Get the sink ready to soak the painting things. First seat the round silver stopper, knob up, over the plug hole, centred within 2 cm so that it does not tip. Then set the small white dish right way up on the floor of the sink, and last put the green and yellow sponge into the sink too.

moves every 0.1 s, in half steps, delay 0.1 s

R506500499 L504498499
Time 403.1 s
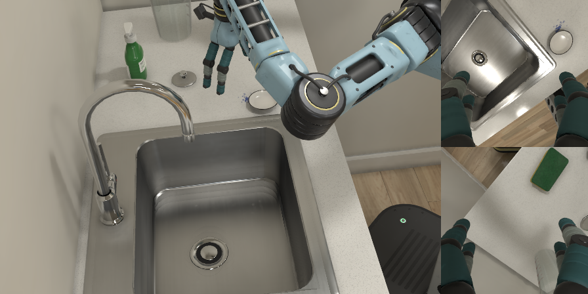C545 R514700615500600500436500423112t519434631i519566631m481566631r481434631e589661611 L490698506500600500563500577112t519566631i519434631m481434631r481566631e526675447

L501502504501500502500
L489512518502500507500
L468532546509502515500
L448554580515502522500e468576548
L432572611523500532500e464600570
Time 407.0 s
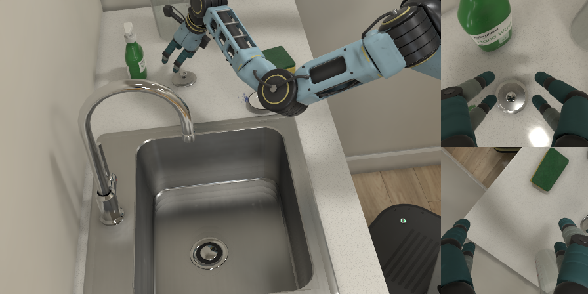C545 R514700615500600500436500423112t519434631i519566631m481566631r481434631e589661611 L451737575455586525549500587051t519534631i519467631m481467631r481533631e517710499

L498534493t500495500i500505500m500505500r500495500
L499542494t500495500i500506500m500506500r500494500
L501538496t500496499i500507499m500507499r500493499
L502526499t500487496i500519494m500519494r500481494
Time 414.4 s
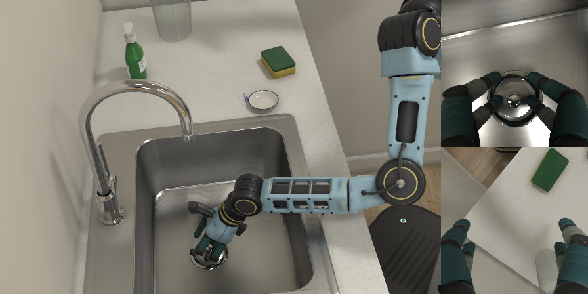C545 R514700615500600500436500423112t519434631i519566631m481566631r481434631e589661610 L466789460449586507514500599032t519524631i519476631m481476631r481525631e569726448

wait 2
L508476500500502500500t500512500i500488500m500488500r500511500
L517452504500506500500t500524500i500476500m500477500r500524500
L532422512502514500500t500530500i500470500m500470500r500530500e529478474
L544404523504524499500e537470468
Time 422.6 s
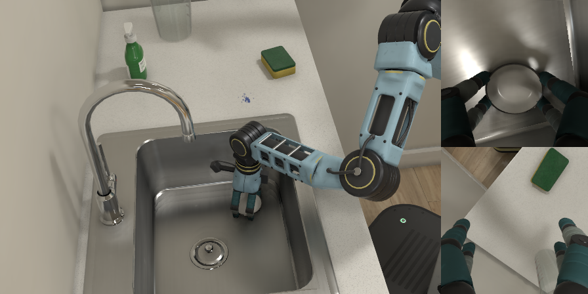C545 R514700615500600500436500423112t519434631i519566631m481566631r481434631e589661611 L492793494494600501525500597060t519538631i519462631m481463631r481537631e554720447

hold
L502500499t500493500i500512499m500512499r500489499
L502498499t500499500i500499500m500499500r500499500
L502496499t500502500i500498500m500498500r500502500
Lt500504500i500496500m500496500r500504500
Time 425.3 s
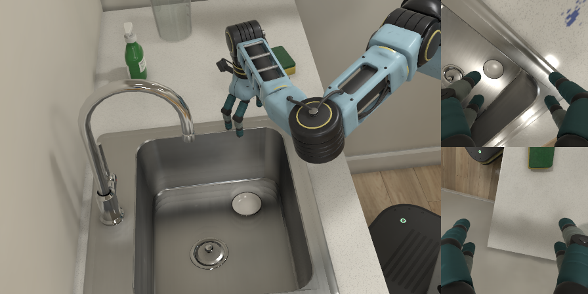C545 R520700622500600500406500465112t519434631i519566631m481566631r481434631e595662623 L497741519500600502572499569087t518552631i519449631m481448631r481552631e527690447

L541486634520526511500
L543484634518526511500
L546484631517526508500
L547482629515526508500e474532607
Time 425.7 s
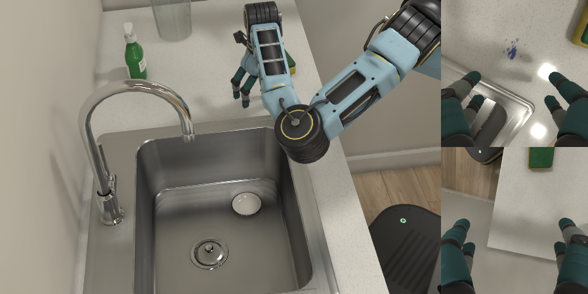C545 R520700622500600500406500465112t519434631i519566631m481566631r481434631e595662623 L503738541494599513582497557087t518552631i519449631m481448631r481552631e522705463

L547482627513526507500e475520609
L548482625509524506500
L546488614507522504500
L541494601505520503500
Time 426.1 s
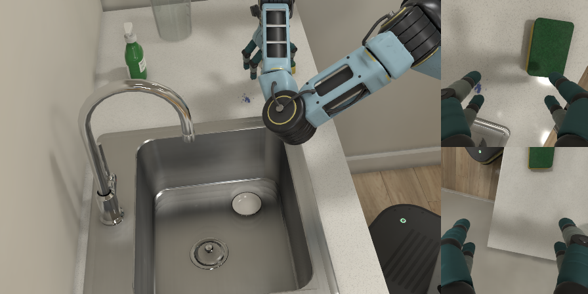C545 R520700622500600500406500465112t519434631i519566631m481566631r481434631e595662623 L511736564493598520590497544087t518552631i519449631m481448631r481552631e518710482

L532508578504516501500
L524518555504512501500
L515518530
hold
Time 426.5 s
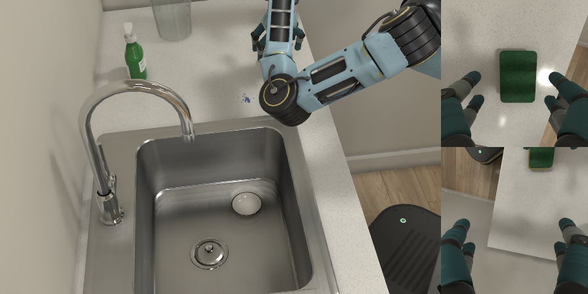C545 R520700623500600499406500465112t519434631i519566631m481566631r481434631e595662623 L516736579494597523594498535087t518552631i519449631m481448631r481552631e518712495

hold
hold
hold
hold
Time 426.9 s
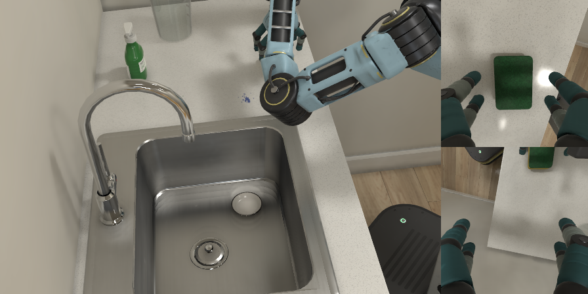C545 R520700622500600500406500465112t519434631i519566631m481566631r481434631e595662623 L517738580494597524594497533087t518552631i519449631m481448631r481552631e518712496

hold
R508498500
hold
hold
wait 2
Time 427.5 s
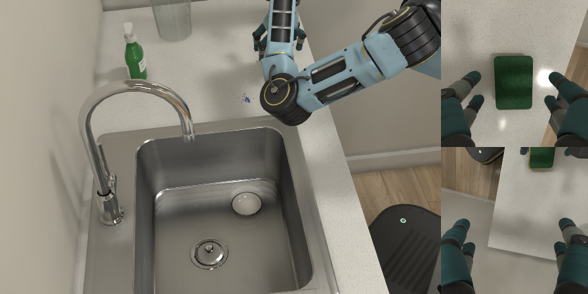C545 R521700623500600500406500465112t519434631i519566631m481566631r481434631e596662623 L517738580494597524594497533087t518552631i519449631m481448631r481552631e518712496

L502514499t500495500i500504500m500504500r500494500
L502530499500498502500
L502544499t500495500i500504500m500504500
L502546499t500497500i500504500m500504500r500497500
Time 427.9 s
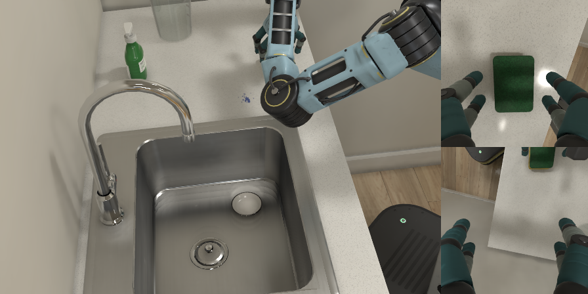C545 R521700623500600499406500465112t519434631i519566631m481566631r481434631e596662623 L517741580494597523594498534080t518548631i519451631m481451631r481547631e518713496

L502540499t500497500i500504500m500504500r500495500
L502530499t500491500i500513500m500513500r500486500
L502520499t500497500i500503500m500504500r500496500
Lt500502500i500498500m500498500r500504500
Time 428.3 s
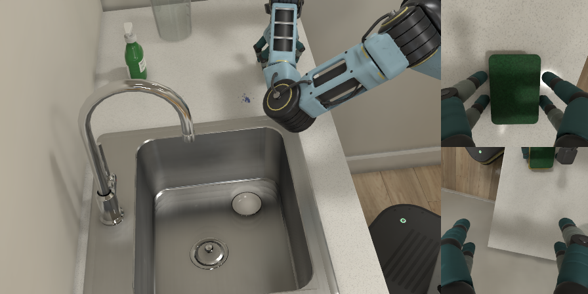C545 R521700623500600499406500465112t519434631i519566631m481566631r481434631e596662623 L517748580493597523594498534066t518541631i519459632m481459631r481539631e520715494

R504500499 Lr500508500
hold
Lr500502500
Lt500494500i500505500m500505500r500494500
Lt500488500i500511500m500511500r500488500
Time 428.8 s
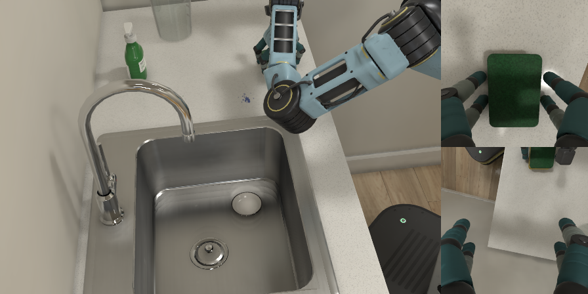C545 R521700622500600499406500465112t519434631i519566631m481566631r481434631e596662624 L517749580493597523594498534073t518545631i519455632m481455631r481545631e520715493

Lt500488500m500511500r500488500
Lt500490500i500511500m500511500r500489500
Lt500495500i500504500m500504500r500495500
Lt500495500i500505500m500505500r500495500
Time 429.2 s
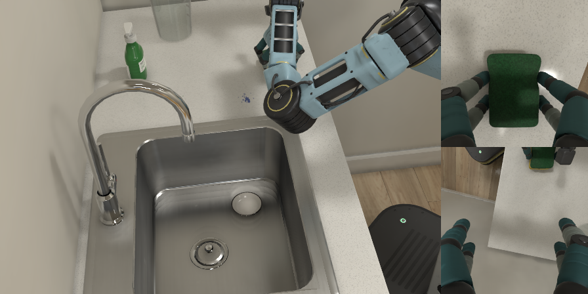C545 R521700622500600499406500465112t519434631i519566631m481566631r481434631e596662624 L517749580493597523594498534055t518534631i519463632m481463632r481536631e520715493

Li500505499m500505499r500495499
hold
hold
Li500505500m500505500r500495500
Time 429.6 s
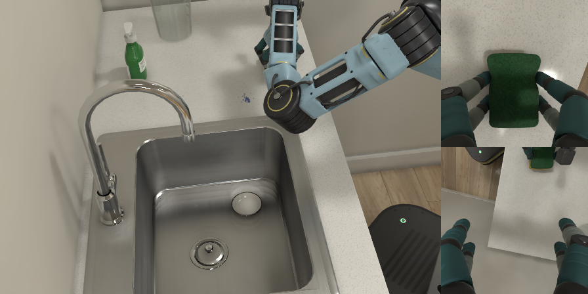C545 R521700622500600499406500465112t519434631i519566631m481566631r481434631e596662624 L517749580493597523594498534051t518532632i519465631m481465631r481534631e520715493

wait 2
Li500500499
Lt500499499
Lt500498499i500503499m500502499r500498499
Lt500495499i500508499m500506499r500494499
L502496499
L501486496e501502502
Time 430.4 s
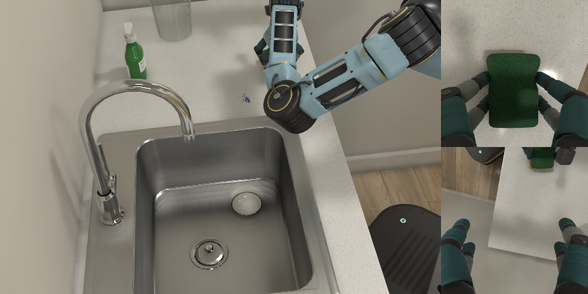C545 R521700622500600499406500465112t519434631i519566631m481566631r481434631e596662624 L517749580493597523594498534051t518532631i519464631m481465631r481533631e520715493

L495472488
L484464471500500498500
L472460454m500506499
L460464437499498496500
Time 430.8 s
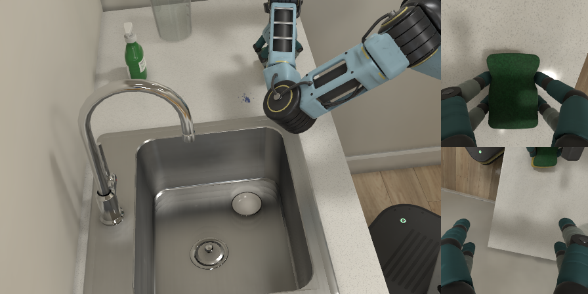C545 R521700623500600499406500465112t519434631i519566631m481566631r481434631e596662624 L516745578494597524594498534048t518530631i519466631m481466631r481532631e520714492

L455468429497498495500
L458478434497498495500
L466484444
L480490464
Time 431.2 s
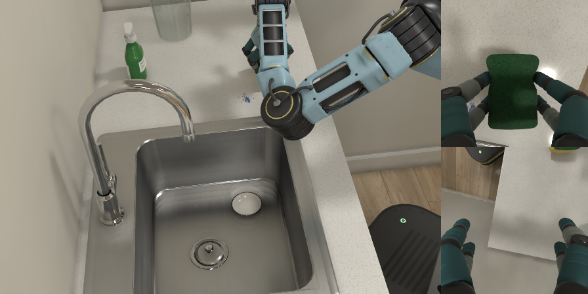C545 R521700622500600499406500465112t519434631i519566631m481566631r481434631e596662624 L508740567496597523594496535048t518530631i519466631m481466631r481532631e518710482

hold
hold
hold
hold
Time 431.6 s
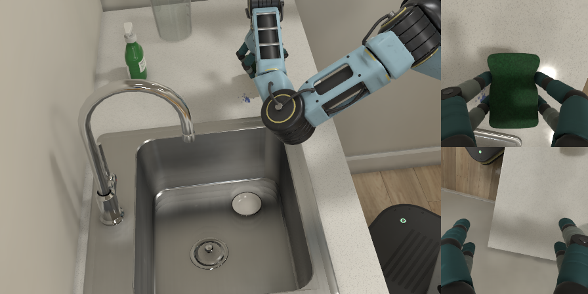C545 R521700622500600500406500465112t519434631i519566631m481566631r481434631e596662624 L506738562497597523594495535048t518530631i519466631m481466631r481532631e518708478

L489496479499500498500
L472492454
L453488423497498495500e507474438
L440484401497498495500e512462425
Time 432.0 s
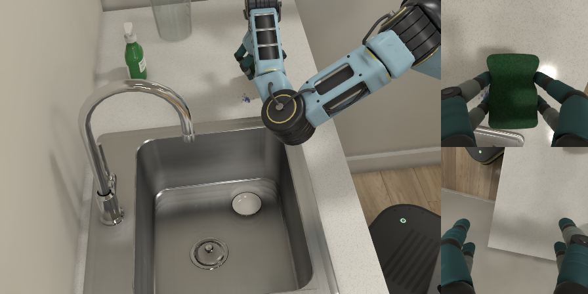C545 R521700623500600499406500465112t519434631i519566631m481566631r481434631e596662624 L504738560498597522593494535048t518530631i519466631m481466631r481532631e518707475

L433486387495498495500
L430486380493500494500
L430490380491500496500
L431492378491500496500
